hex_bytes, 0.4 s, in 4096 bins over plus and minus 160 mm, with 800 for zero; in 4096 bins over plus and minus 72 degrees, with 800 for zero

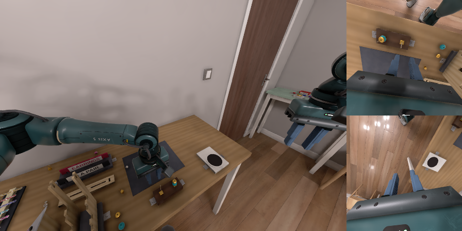R 360 239 245, 0 100 1, -92 -1 38, 31. L -74 427 253, 0 100 1, -85 0 -52, 26. Base. Camera 538, 0 52 86, 100 0 0

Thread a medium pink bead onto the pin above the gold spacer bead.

800800800800800800B60408A4A8387FD7C2800BC9800800800
